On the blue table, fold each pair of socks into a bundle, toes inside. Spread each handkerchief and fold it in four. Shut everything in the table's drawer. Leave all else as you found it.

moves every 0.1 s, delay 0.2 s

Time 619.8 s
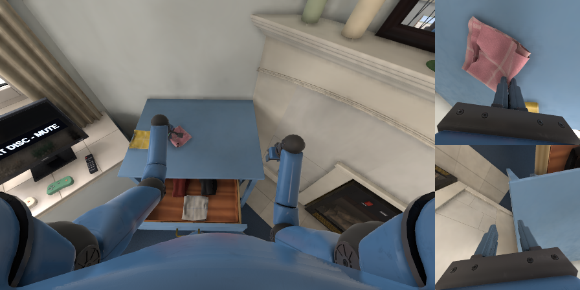C557 R566679343500596527400500499044e555653254 L425695384488595529456521413008e440640287 E500556

L496500474500484499500
L496500473500484499500
L498500472500486499500
L499500472500489499500
L499500471500493499500
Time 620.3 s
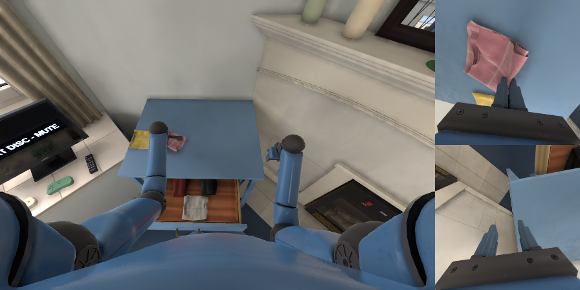C557 R566679343500596527400500499044e555653254 L422695370482595525484522404007e441646277 E500556

L499501469501496500500
L500501468501497500500
L501501468500498500500
L501501469500498500500
L501502471500498500500
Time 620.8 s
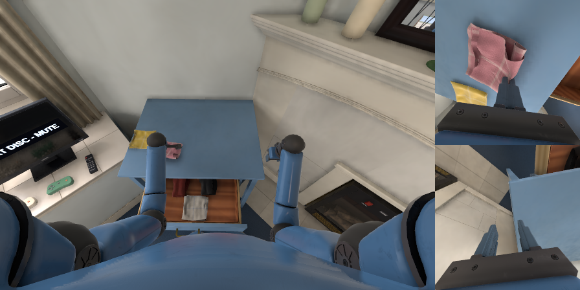C557 R566679343500596527400500499044e555653254 L422695354480595524497523403003e442651262 E500556

L501501476500498500500
L501501481
L500500490500499500500
L500500497
hold
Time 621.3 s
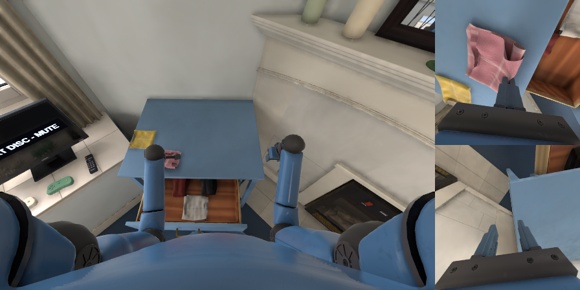C557 R566679343500596527400500499044e555653254 L423695340479595523500524403003e444654248 E500556

hold
hold
L500502495
L500504490
L500505487
L500505486
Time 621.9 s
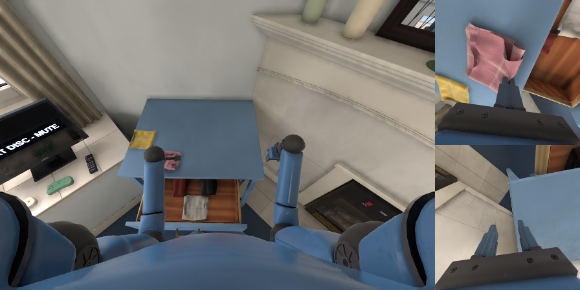C557 R566679343500596527400500499044e555653254 L423696338479595523501524403003e444654246 E500556

L500505486501500500500
L500505486
L500504487
L500504487501500500500
L500504488
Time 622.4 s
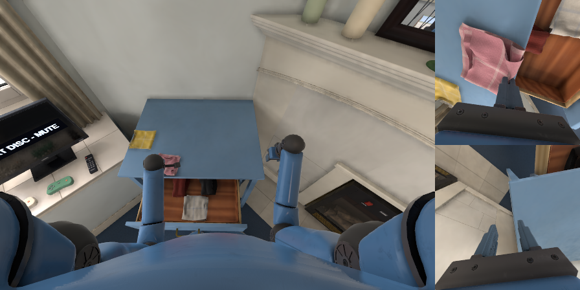C557 R566679343500596527400500499044e555653254 L423699331479595524501525403003e445654238 E500556

L500502491
L500502495
L500501498
hold
L500500500
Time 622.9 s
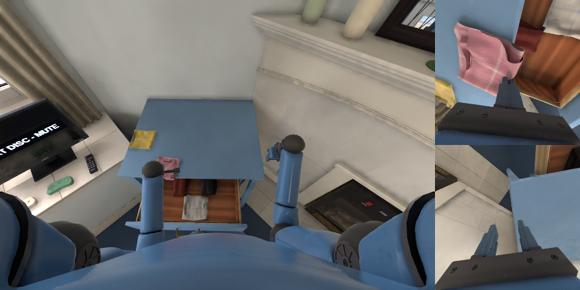C557 R566679343500596527400500499044e555653254 L423700326479595525501526403003e445654232 E500556

hold
L500501497501500500500
L500501494
L501501493501500501500
L501501495501501501506
L500501496502500500500
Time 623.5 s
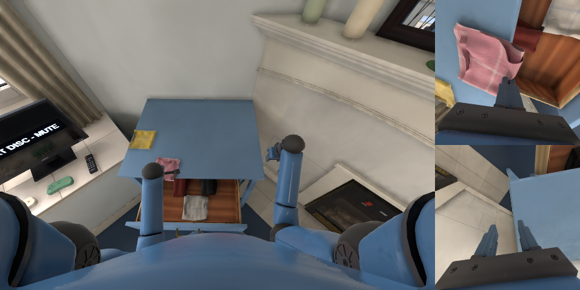C557 R566679343500596527400500499044e555653254 L423701324479594526501526404003e446654230 E500556

L500501498502500500512
L500501499
L500500499501500500520
L500500499
L500501500502500500515
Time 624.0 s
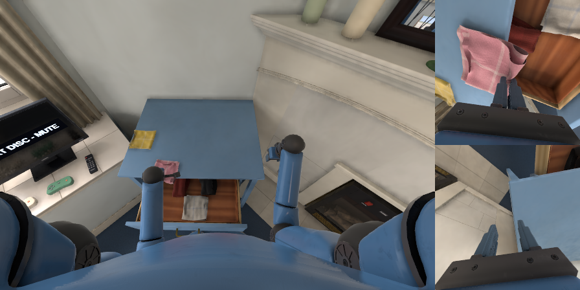C557 R566679343500596527400500499044e555653254 L423701322479593528500529404015e446653227 E500556

L500502499505500500500
L500502498507500500516
L501501497508500500500
L502502496509500500510
L502503498511500500500
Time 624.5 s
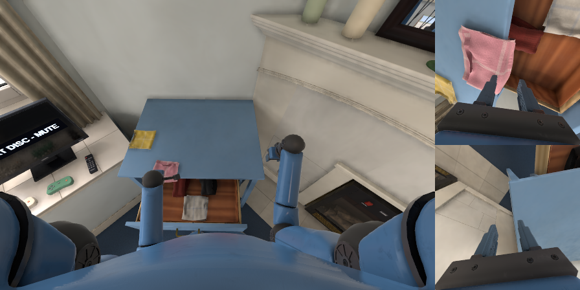C557 R566679343500596527400500499044e555653254 L423702322479591535500536407051e447653222 E500556

L501503499514500500507
L501503499515500500500
L501503499515500500500
L501504501516500500500
L500504502517500500500
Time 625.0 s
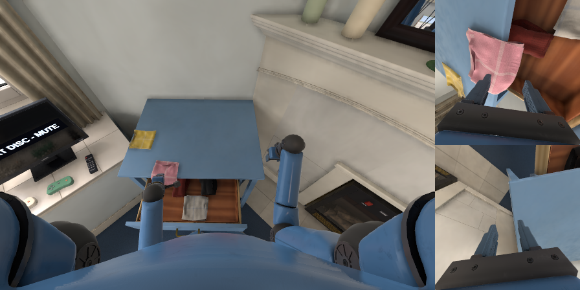C557 R566679343500596527400500499044e555653254 L424704321479581554500555417068e449649210 E500556

L500504503517500500500
L501504503517500500500
L501504503515500500500
L500503502512500500500
L500501501507500500500
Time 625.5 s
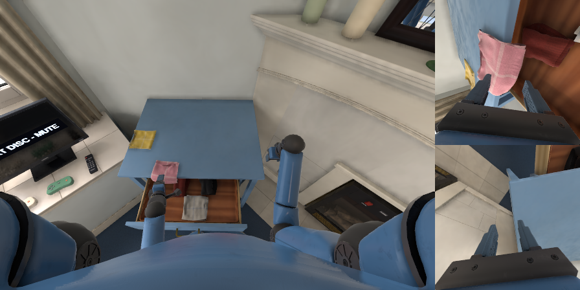C557 R566679343500596527400500499044e555653254 L424706322478561576500578438068e452646202 E500556

hold
hold
hold
hold
L501500504500500500504
L502501508500500500506
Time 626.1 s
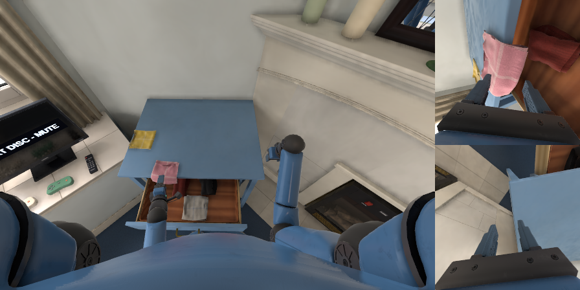C557 R566679343500596527400500499044e555653254 L424707323478552583500585447068e452646202 E500556

L502501510
L502501510500500500508
L501501509
L501500506500501500497
hold
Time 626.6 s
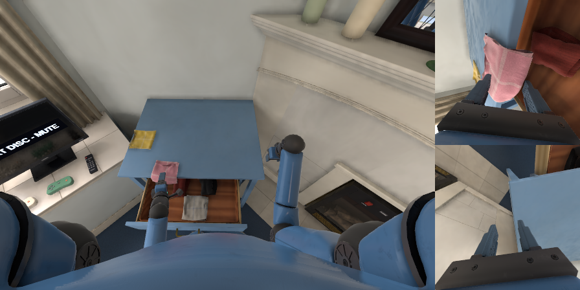C557 R567679343500596527400500499044e555653254 L425707327478552583500585447068e450647205 E500556

L500498499500500500480
L500497497
L501497496500500500479
L500497496
L500497496500500500490
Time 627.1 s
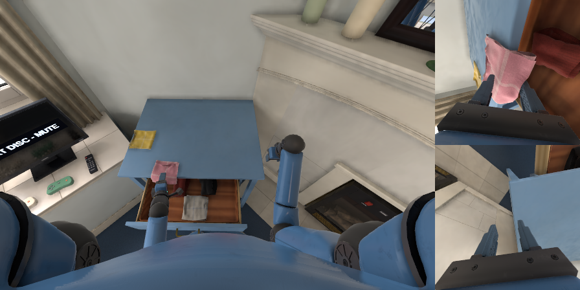C557 R566679343500596527400500499044e555653254 L425707327479552583500585447048e450647205 E500556

L500497495
L500496495500500500490
L500496496500500500490
L500496496500500500490
L500497496500500500490
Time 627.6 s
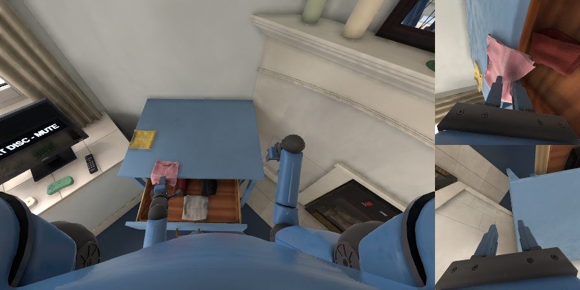C557 R566679343500596527400500499044e555653254 L425705325479552583500585447024e451646203 E500556

L500498497500500500488
hold
hold
L500499500500500500497
hold
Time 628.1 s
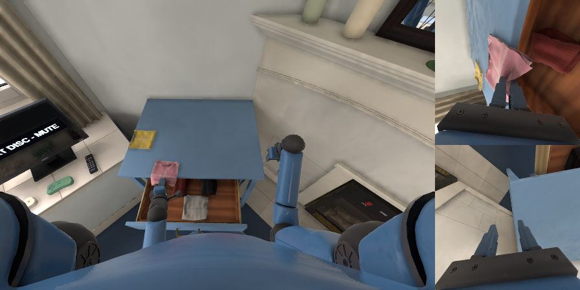C557 R566679343500596527400500499044e555653254 L426704323479552583500585447012e451646201 E500556

L500499499500500500497
hold
L500500500500500500506
hold
hold
hold
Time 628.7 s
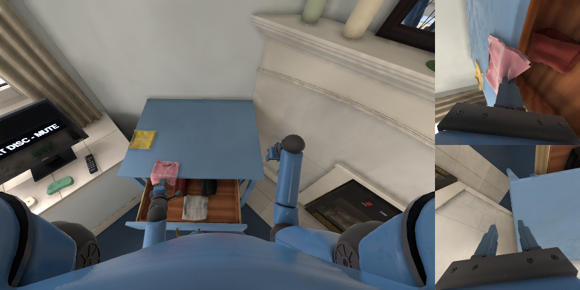C557 R566679343500596527400500499044e555653254 L426704323479552583500585447003e452645201 E500556

hold
hold
L500499500500500500493
hold
L500500499
hold
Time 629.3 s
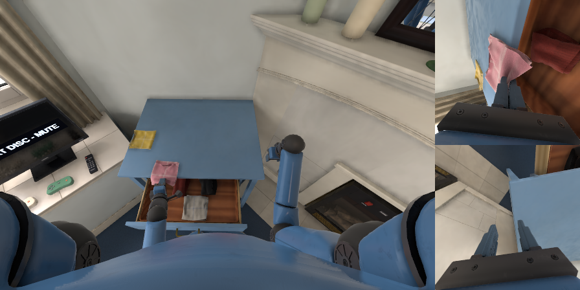C557 R566679343500596527400500499044e555653254 L426703323479552583500585447007e451645201 E500556

hold
hold
L499497501495500500500
L499495501489500500500
L499493501485500500500
L499493500483500500500
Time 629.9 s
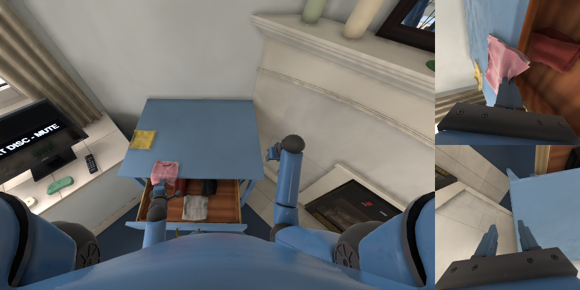C557 R566679343500596527400500499044e555653254 L425703323479554581500583444002e451646201 E500556

L500493500483500500500
L500495500483499500500
L499496500483499500500
L499496500482500500500
L499497499482500500500
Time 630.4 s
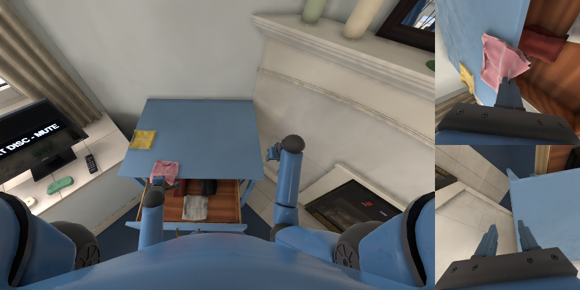C557 R566679343500596527400500499044e555653254 L425700323479576561500563422002e449649208 E500556

L499497499483500500500
L499497499486500500500
L499498499489500500500
L500499499493500500500
hold
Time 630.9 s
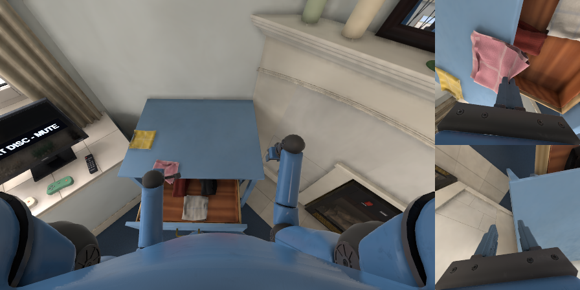C557 R566679343500596527400500499044e555653254 L425698323479591536500537407002e446653223 E500556

hold
hold
L498515488499500500500
L497530475496500499500
L498539469494500499500
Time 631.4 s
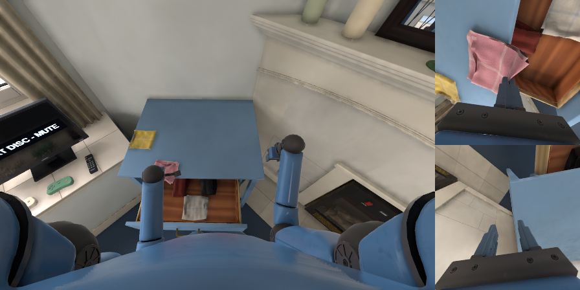C557 R566679343500596527400500499044e555653254 L425698323479593530500531405002e446653227 E500556

L498543469492500500500
L499544471489500500500
L500542473487500500500
L500534477485500500500
L500526479483500500500
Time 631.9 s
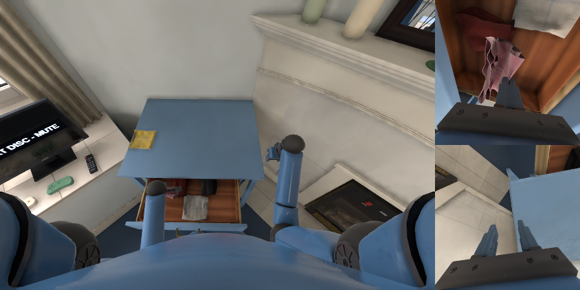C557 R566679343500596527400500499044e555653254 L424721307480597515501515401002e448652219 E500556

L500521479482500500500
L500519480482500500500
L501517481483500500500
L501516482483500500500
L500514483485500500500
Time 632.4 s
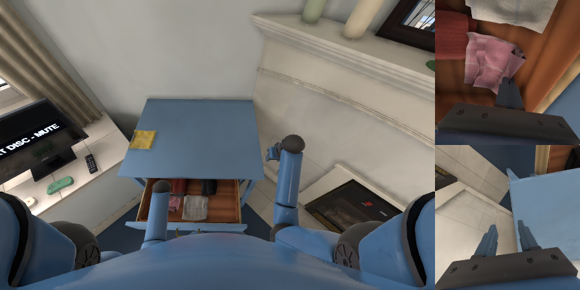C557 R566679343500596527400500499044e555653254 L424735295480597484501484401002e446653228 E500556

L500513485488500500500
L500511488490500500500
L500508491492500500500
L500505494495500500500
hold
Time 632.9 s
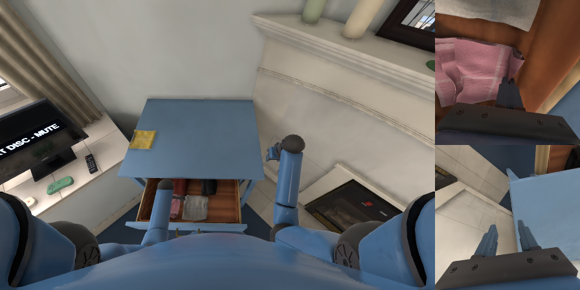C557 R566679343500596527400500499044e555653254 L424742287480590461500460408002e445654238 E500556

hold
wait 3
L500500499500500500510
L500499499500499500507
L500499498
L500499498500500500511
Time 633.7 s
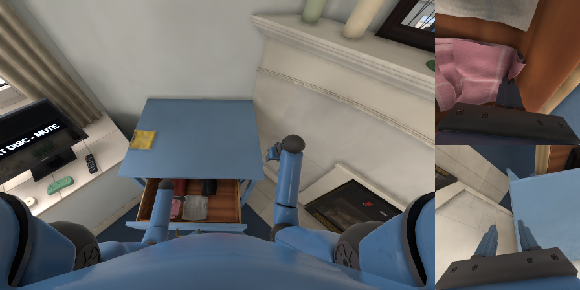C557 R566679343500596527400500499044e555653254 L424743286480589459500458409002e444654239 E500556

L500498498
L500497498500500500506
L500497498501500500500
L500496498501500500507
L500495498501500500500
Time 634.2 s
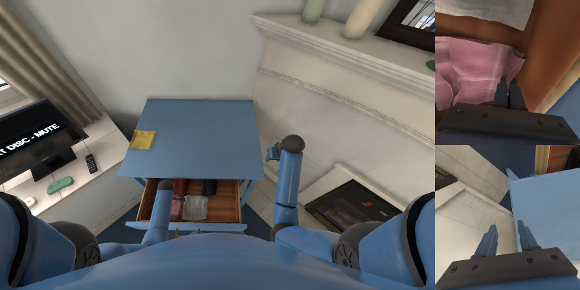C557 R566679343500596527400500499044e555653254 L424742285480589458501458409008e445654238 E500556

L500493499502500500500
L500491499502500500500
L500490500502500500503
L500489501503500500500
L500486502503500500503
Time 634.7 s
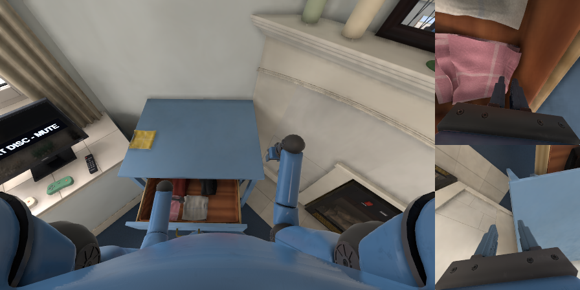C557 R566679343500596527400500499044e555653254 L424739284480590461501461408015e445654234 E500556

L500484503503500500500
L500482504504500500503
L500479507507500500500
L499476509510500499503
L498472513513500498500
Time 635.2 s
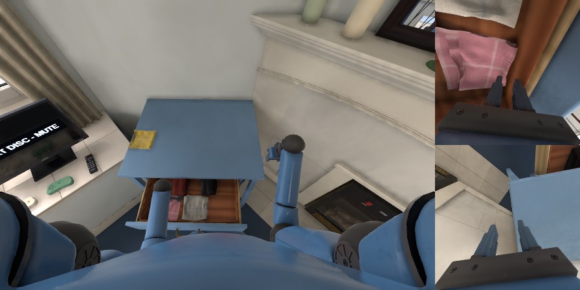C557 R566679343500596527400500499044e555653254 L424731285480592467501467406024e446654229 E500556

L497469515515499498503
L497472515514499499500
L498477512511500499500
L499487507
hold
